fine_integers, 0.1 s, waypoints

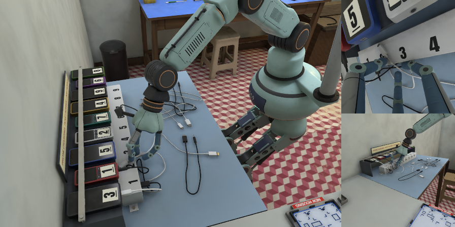R 629 318 57, 36 32 -88, -66 -58 -48, 31, tips 0 -36 147, 15 8 146, -15 8 147. Base. Camera 659 833 672, -18 -73 -66, -97 24 0
62876,31847,5705,-24341,11019,-2832,3076,0,-3591,14667,1481,850,14648,-1497,838,14709,0,0,0

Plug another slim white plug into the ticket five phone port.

62889,31836,5715,-24339,11019,-2834,2592,0,-3602,14667,981,550,14648,-997,538,14709,3,39,3
